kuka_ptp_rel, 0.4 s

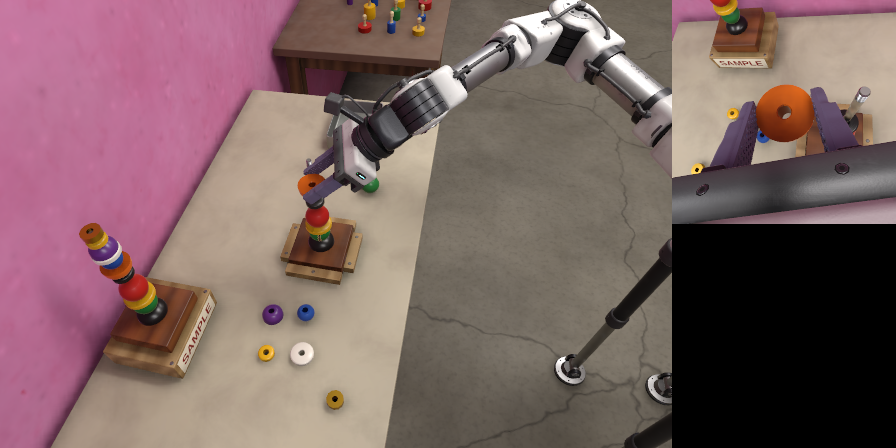R joints 58 99 -82 112 64 -59 -128, 856 35 1030, 74 17 -65, 23 -97 0, 48. Torso joints 603. Base. Camera 665 561 1612, 18 -60 -78, -98 -20 -7

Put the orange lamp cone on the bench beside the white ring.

PTP_REL {A1 -5.89, A2 -4.10, A3 -5.73, A4 4.80, A5 -9.58, A6 0.50, A7 6.67}
GRIP(39.4)
